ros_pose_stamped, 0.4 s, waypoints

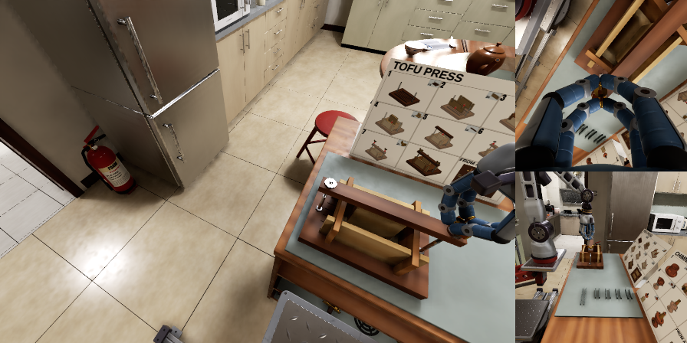R 586 5 219, 0 -1 -100, 75 66 -1, 0, tips 18 -8 146, 18 6 146, -18 7 146, -18 -7 146. Base. Camera 294 226 534, 55 29 -78, 47 -88 0
pose: {position: {x: 0.5859, y: 0.0050, z: 0.2187}, orientation: {x: 0.414, y: 0.910, z: -0.004, w: 0.003}}
gripper: {position: 0.0000}
thumb: {thumb_x: 0.0183, thumb_y: -0.0080, thumb_z: 0.1457}
index: {index_x: 0.0184, index_y: 0.0057, index_z: 0.1459}
middle: {middle_x: -0.0184, middle_y: 0.0069, middle_z: 0.1459}
ring: {ring_x: -0.0184, ring_y: -0.0067, ring_z: 0.1462}
base: {forward: 0.0000, left: 0.0000, turn_left: 0.000}

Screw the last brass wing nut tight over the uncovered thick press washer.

pose: {position: {x: 0.6062, y: 0.1578, z: 0.2285}, orientation: {x: 0.210, y: 0.978, z: 0.001, w: 0.003}}
gripper: {position: 0.0003}
thumb: {thumb_x: 0.0189, thumb_y: 0.0120, thumb_z: 0.1344}
index: {index_x: 0.0184, index_y: -0.0239, index_z: 0.1275}
middle: {middle_x: -0.0184, middle_y: -0.0231, middle_z: 0.1274}
ring: {ring_x: -0.0184, ring_y: 0.0238, ring_z: 0.1267}
base: {forward: 0.0000, left: 0.0001, turn_left: 0.000}
